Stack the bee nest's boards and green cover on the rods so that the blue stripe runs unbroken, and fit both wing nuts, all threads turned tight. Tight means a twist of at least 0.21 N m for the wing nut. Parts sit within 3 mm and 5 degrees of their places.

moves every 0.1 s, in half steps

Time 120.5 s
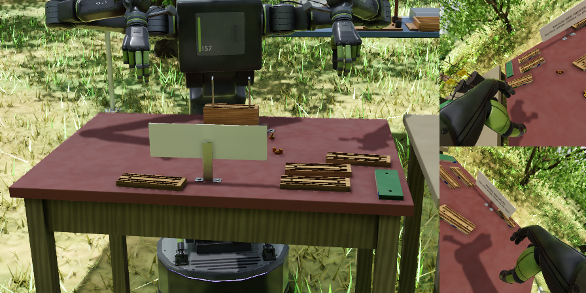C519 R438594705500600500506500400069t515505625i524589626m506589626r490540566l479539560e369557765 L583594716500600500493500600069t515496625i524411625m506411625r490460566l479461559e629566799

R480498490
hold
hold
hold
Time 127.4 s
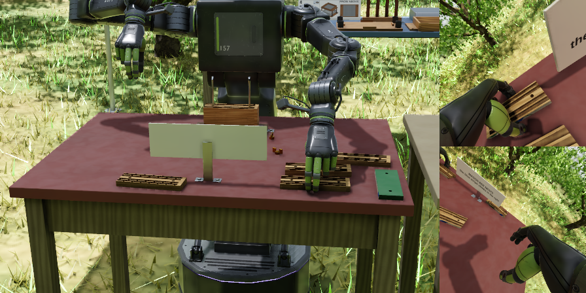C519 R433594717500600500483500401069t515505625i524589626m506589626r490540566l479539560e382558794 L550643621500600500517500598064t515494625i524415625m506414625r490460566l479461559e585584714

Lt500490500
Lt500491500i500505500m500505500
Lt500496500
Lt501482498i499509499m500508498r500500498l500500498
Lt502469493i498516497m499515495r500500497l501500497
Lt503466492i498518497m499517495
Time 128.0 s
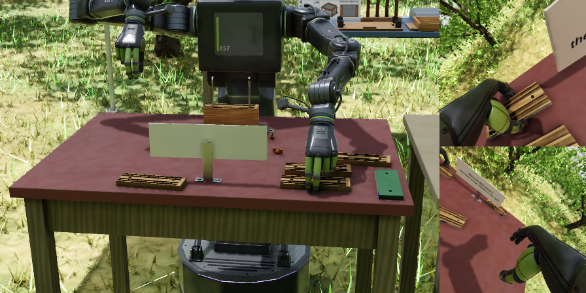C519 R433594717500600500483500401069t515505625i524589626m506589626r490540566l479539560e382558794 L550643621500600500517500598051t515487625i524421625m506421625r490460564l479461558e585584714

L501494503t503464490i498521496m499520495r500500497l501499497
L501478503t502466491i499520496m500519495r500500497
L499456506t502469493i499518497m500517496l500500498
L495440524t501473495i499515498m500514497r500500497l500500498
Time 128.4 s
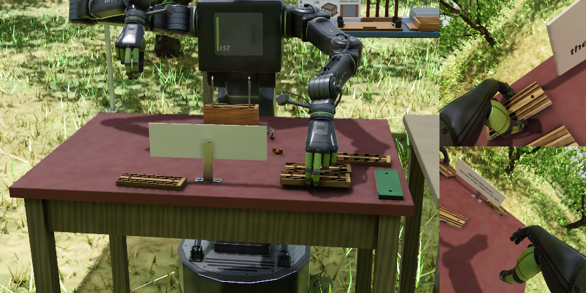C519 R433594717500600500483500401069t515505625i524589626m506589626r490540566l479539560e382558794 L550639621500600500517500598050t515487625i524422625m506422625r490460561l479460555e587581714

L492434549t501478496i499512498m500511497l500500498e558462513
L486438573502502501500t500484498i499509499m500508498r500499497l500499498e571460523
L482448591t500488499i499507499m500507499l500499498e569466527
L478458600t500489499i499506499m499506499r500499498
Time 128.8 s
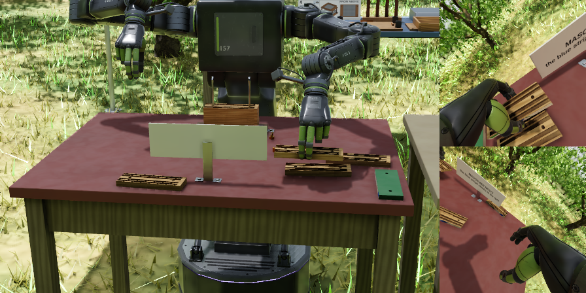C519 R433594717500600500483500401069t515505625i524589626m506589626r490540566l479539560e382558794 L547626635500600499518501598051t515489625i524422626m507422625r490459558l479459552e602573719

L475462601503500499500t501485498i499507499m499507498r499499499l500499499
L471462600t501478497i499510499m500510498
L470464597t502473495i499513498m500512497r500498499
L466464597t502472495i499514498m500513497
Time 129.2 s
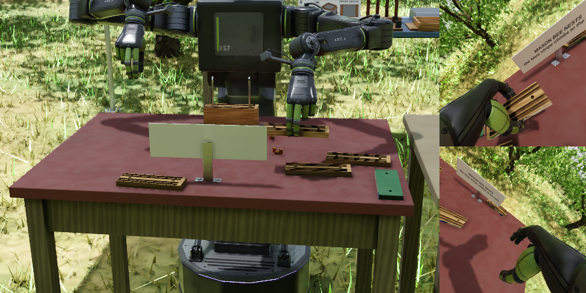C519 R433594717500600500483500401069t515505625i524589626m506589626r490540566l479539560e382558794 L541618656500600499517501598051t515488624i523423626m506422626r490458557l478458551e611570724

L463464598i499513498e508480506
L459464598t502475496m499512497e499474502
Re501502498 L456466594503500499500t501476496i499512498e489478495
L453470593t501478496i499511498m500511497e476482486
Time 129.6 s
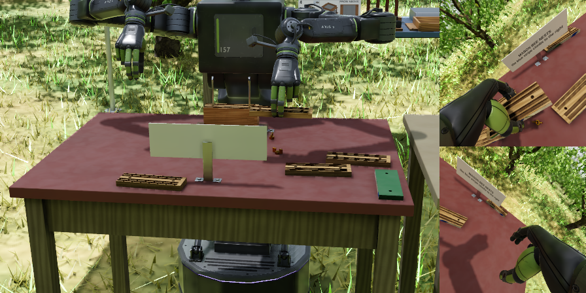C519 R433594718500600500483500401069t515505625i524589626m506589626r490540566l479539560e383559794 L533611677500600499517501599051t515488624i524423626m506422626r490457556l478458551e612566725

L447464590t501478497m500510497
L447470590503502499500t501479497
L444470586
L443470586501500498500
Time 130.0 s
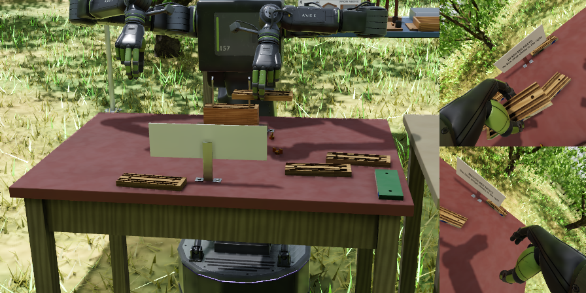C519 R433594717500600500483500401069t515505625i524589626m506589626r490540566l479539560e382558794 L521605697500600499517501598051t515488624i524423625m506423625r490457556l478458551e604561720

L441470585t501478497
L441470585e418462476
L441470585e413456482
L445470580e414440494
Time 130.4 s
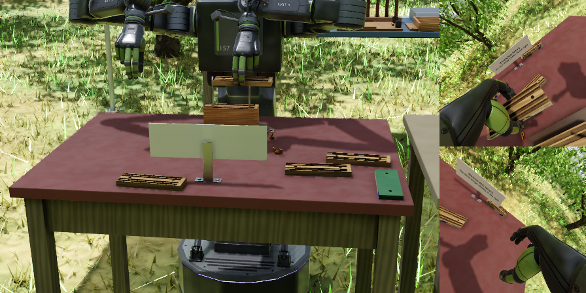C519 R433594717500600500483500401069t515505625i524589626m506589626r490540566l479539560e382558794 L508598715500600499517501599051t515488624i524423625m506423625r490457556l478458551e586553715

L451474574503500499500e419428507
L461480557t502477496e438434514
L475486537e459462511
L491490518e479484506
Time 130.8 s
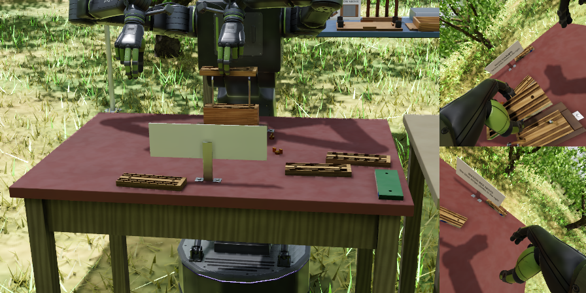C519 R433594718500600500483500401069t515505625i524589626m506589626r490540566l479539560e383558794 L498594728500600500517500599051t515488624i524423625m506422625r490457556l478458551e572540717

hold
hold
hold
L505500518
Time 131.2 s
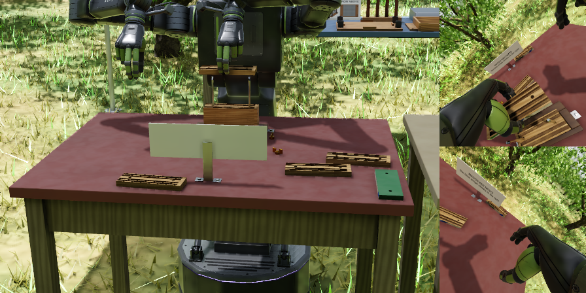C519 R433594717500600500483500401069t515505625i524589626m506589626r490540566l479539560e383558794 L498594728500600500517500599051t515488624i524423625m506422625r490457556l478458551e571539717

L508500533499500502500
L512502544t501478497e488476512
L514504545499500502500e487462518
L512512535e486476511
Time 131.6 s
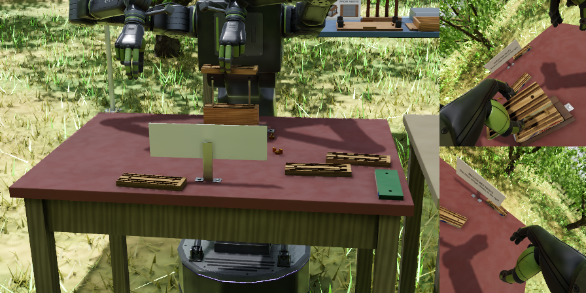C519 R433594718500600500483500401069t515505625i524589626m506589626r490540566l479539560e383558794 L500595736499600499517501599051t515488624i524423625m506422625r490457556l478458551e569535719

L507518521
L505518509
L502514501
L502514501
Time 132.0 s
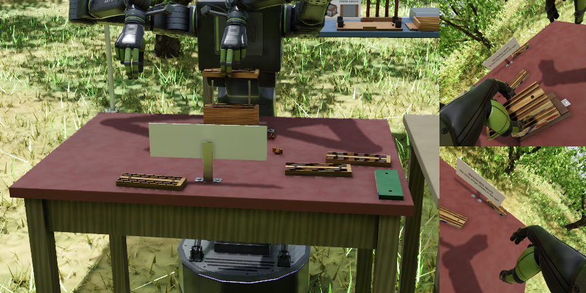C519 R433594717500600500483500401069t515505625i524589626m506589626r490540566l479539560e382558794 L501599739498600500517501598051t515488624i524423625m506422625r490457556l478458551e567535719

L503512504
hold
hold
L502498501
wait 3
L504498502
hold
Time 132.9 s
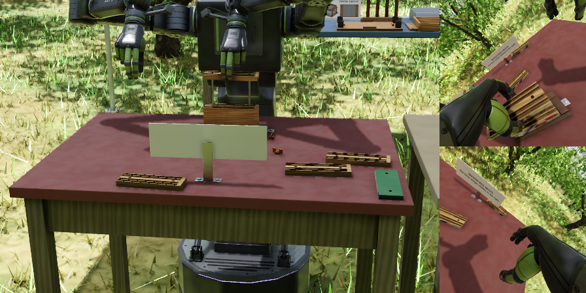C519 R433594717500600500483500401069t515505625i524589626m506589626r490540566l479539560e383558794 L501601739498600500517501598051t515488624i524423625m506422625r490457556l478458551e566536719

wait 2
L503500499
L503502499
L504508502
L504514502t501476496m500511497
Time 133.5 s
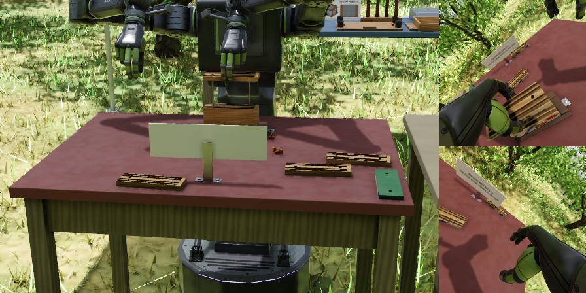C519 R433594717500600500483500401069t515505625i524589626m506589626r490540566l479539560e383558794 L501602739498600500517500598051t515488624i524423625m506423625r490457556l478458551e566537718

L502510501
hold
Li499511498
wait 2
L504496502t501475496
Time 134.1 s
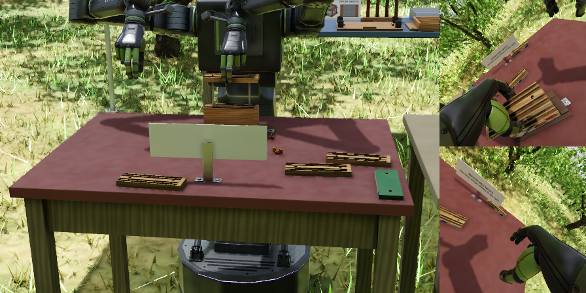C519 R433594718500600500483500401069t515505625i524589626m506589626r490540566l479539560e383558794 L501603739498600500517501598050t515488624i523423625m506423625r490457556l478458551e566537718

L504488502
L502488501
L502494501
L501506503
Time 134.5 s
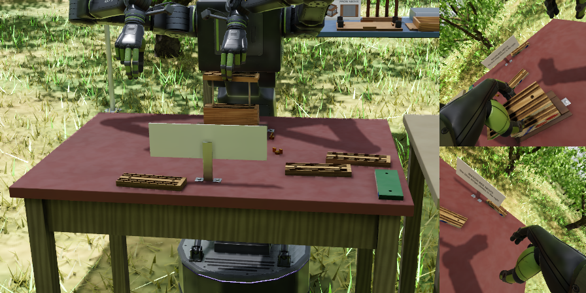C519 R433594717500600500483500401069t515505625i524589626m506589626r490540566l479539560e383558794 L501602739498600500517501598051t515488624i523423625m507423625r490457556l478458551e566536718

L503514504
hold
L502502501
hold
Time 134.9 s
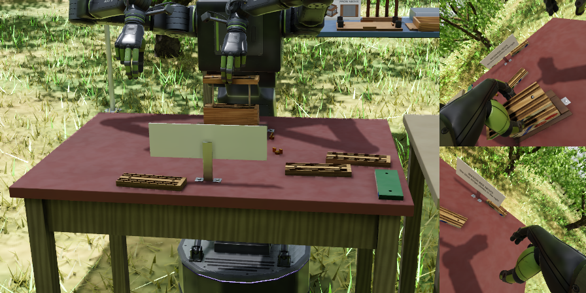C519 R433594717500600500483500401069t515505625i524589626m506589626r490540566l479539560e383558794 L501604739499600500517501598050t515488624i523423625m507423625r490457556l478458551e565538718

hold
L502514501
L502534501
L504552502
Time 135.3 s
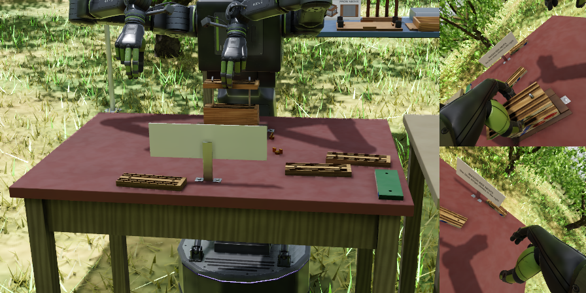C519 R433594717500600500483500401069t515505625i524589626m506589626r490540566l479539560e383558794 L501609739498600500517501598050t515488624i523423625m507423625r490457556l478458551e564540717

L504558502
L504558502
L504552502500498500500e478526494
L504536502
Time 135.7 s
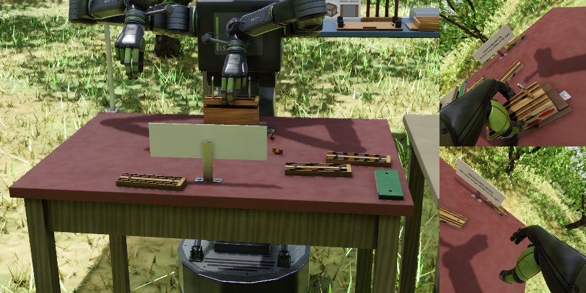C519 R433594717500600500483500401069t515505625i524589626m506589626r490540566l479539560e383558794 L501621739498600500517500599050t515488624i524423625m507423625r490457556l478458551e560547715

L504522502
L504510502
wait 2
Lt500487499i500506499m499506499
Lt499500500i500501500m500501500
L502498501t500502500i500498500m500498500
Lt500504500i500496500m500496500
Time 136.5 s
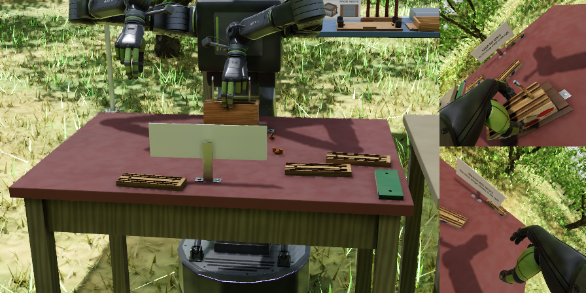C519 R433594717500600500483500401069t515505625i524589626m506589626r490540566l479539560e383558794 L501623739498600500517501599054t515491624i524422625m507422625r490457556l478458551e559549714

Lt500508500i500489500m500489500r500501502l500501501
Lr500502504l500501504
Lt500502500r500501503l500501503
Lr500501506l501501505
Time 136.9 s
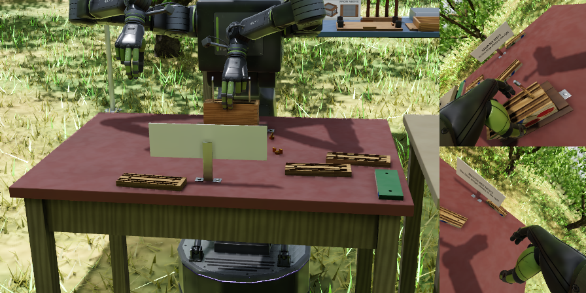C519 R433594717500600500483500401069t515505625i524589626m506589626r490540566l479539560e383558794 L501623739498600500517500599071t515497625i524412625m507411625r490459559l478460554e559549714

Lt500498500l500500503
Lr500501505l500500503
L504486502
L504468502
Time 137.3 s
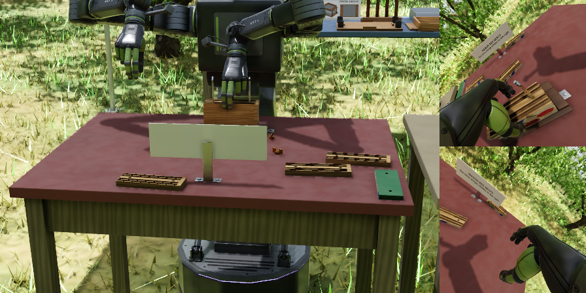C519 R433594717500600500483500401069t515505625i524589626m506589626r490540566l479539560e383558794 L501622739498600500517500599069t515496624i524411625m507411625r490460565l478460558e559548715

L502444501l501501502
L502422501
L502406501
L502402501500502500500
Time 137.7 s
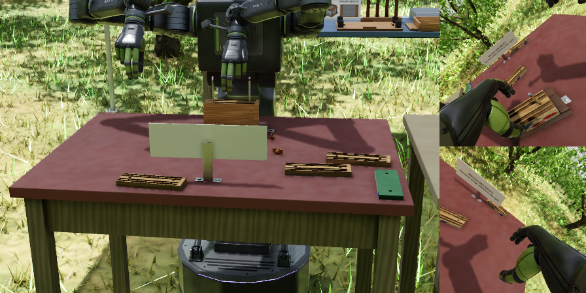C519 R433594717500600500483500401069t515505625i524589626m506589626r490540566l479539560e383558794 L501607739498600500516501599069t515496624i524411625m507411625r490460566l479461560e564539717

L514416489
L541434467500502500500
L562464446e609504513
L576500435499502502500
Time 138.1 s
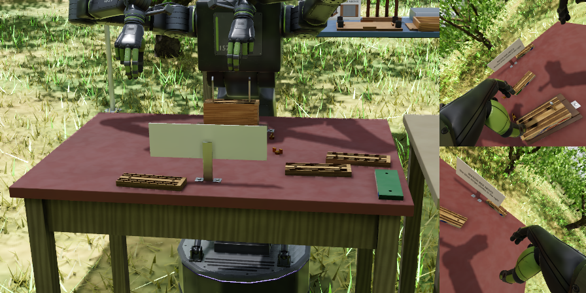C519 R433594718500600500483500401069t515505625i524589626m506589626r490540566l479539560e383558794 L508593732499600500518500598069t515496624i524411625m507411625r490460566l479461560e582535721

L580524432
L578534431500502500500
L575536432
L577536433498504499500e601552545
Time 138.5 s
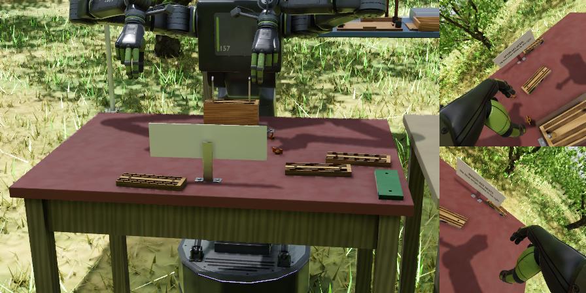C519 R433594717500600500483500401069t515505625i524589626m506589626r490540566l479539560e382558794 L525599716499600500519500598069t515496624i524411625m507411625r490460566l479461560e607548725

L577536433
L577534433
L578534431499502502500
L576534430
